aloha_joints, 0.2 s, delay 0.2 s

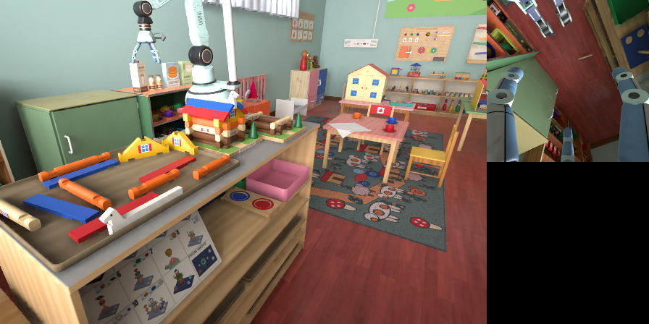R joints 6 -5 117 1 61 -37, 349 -37 1110, 0 0 -100, 87 49 0, 142, tips 0 -82 147, 71 41 147, -71 41 146. Torso joints 281. Base. Camera 1368 1312 1197, -75 -53 -40, -57 82 1
[0.112, -0.084, 2.041, 0.022, 1.058, -0.638, 1.00, 0.000, -0.082, 0.147, 0.071, 0.041, 0.147, -0.071, 0.041, 0.146, 0.281, 0.000, 0.000, 0.000]

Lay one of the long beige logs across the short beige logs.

[0.113, -0.086, 2.043, 0.024, 1.058, -0.640, 1.00, 0.000, -0.082, 0.147, 0.071, 0.041, 0.146, -0.071, 0.041, 0.146, 0.281, 0.016, 0.002, 0.043]
